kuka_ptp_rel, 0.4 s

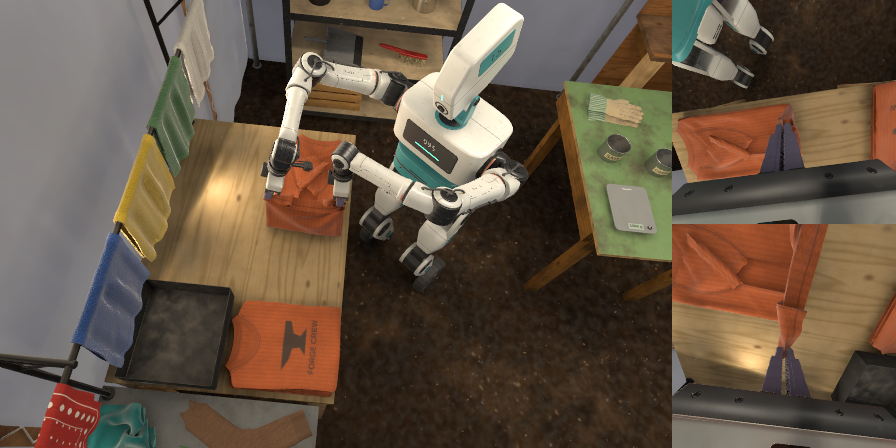R joints 118 34 -117 78 -80 85 -93, 578 -283 1026, 16 -20 -97, 75 66 -1, 7. L joints 108 -7 -93 70 -70 92 -152, 422 -103 1023, -1 1 -100, 76 65 0, 3. Torso joints 348. Base. Camera 998 365 2304, -35 -29 -89, -72 70 6

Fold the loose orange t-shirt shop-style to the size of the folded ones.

R: PTP_REL {A1 -1.76, A2 -2.60, A3 0.48, A4 -5.98, A5 0.21, A6 0.04, A7 -3.03}
R: GRIP(7.2)
L: PTP_REL {A1 -0.63, A2 -1.22, A3 -0.30, A4 -5.06, A5 -0.59, A6 0.86, A7 -3.73}
L: GRIP(0.0)
SET_base({forward -20.0, left 0.0, turn_left 0.00})
